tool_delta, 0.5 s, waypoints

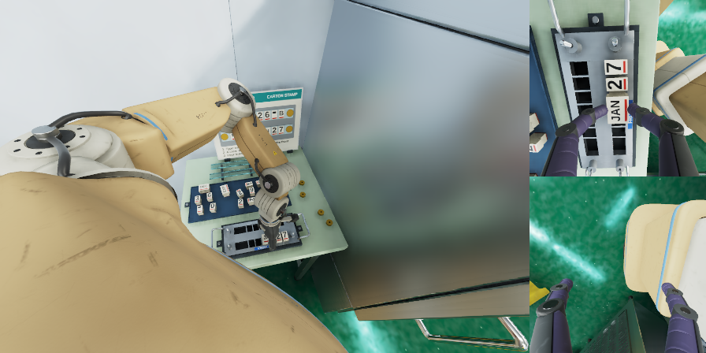R 210 928 -296, 0 100 0, -73 0 68, 126, tips 0 -74 146, 0 74 147. L 14 620 236, -1 100 0, 19 0 -98, 27, tips 0 22 146, 0 -22 147. Base. Head 43 50. Camera 1524, 0 77 64, 100 0 0

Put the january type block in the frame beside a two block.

R500500500t500500500i500500500 L500500512500500500485t500492497i500510497 B500500500
